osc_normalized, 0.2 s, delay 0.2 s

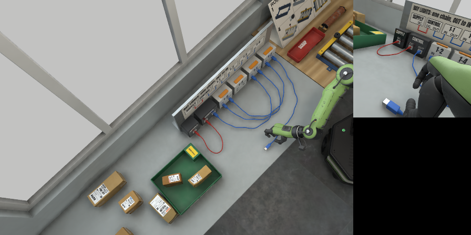R 283 -682 56, 23 -29 -93, -30 -93 21, 13, tips 17 28 106, 17 67 107, 6 44 74, -10 40 66. Base. Camera 755 -802 1621, -28 -23 -93, -28 95 -15

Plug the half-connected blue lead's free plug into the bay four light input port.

[0.003, 0.017, -0.055, 0.023, -0.039, -0.030, 0.73, 0.000, 0.000, 0.000, 0.000, 0.000, 0.000, 0.000, 0.000, 0.000, 0.000, 0.000, 0.000, 0.000, 0.000, 0.000]
